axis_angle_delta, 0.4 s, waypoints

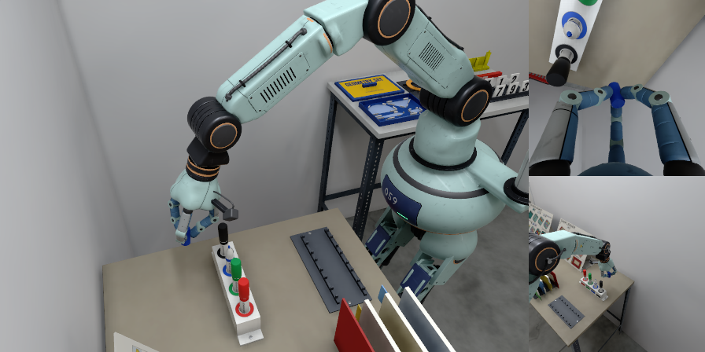R 663 10 145, 31 -4 -95, 94 -11 31, 14, tips 0 -15 144, 12 7 144, -14 7 144. Base. Camera 772 593 759, -34 -70 -63, -90 44 0

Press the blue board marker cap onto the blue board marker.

position: -6.0 4.5 2.9; rotation: 0.12 0.99 -0.03 6.2; thumb: 0.0 2.4 -1.4; index: -2.9 -1.6 -2.2; middle: 3.0 -1.4 -2.3
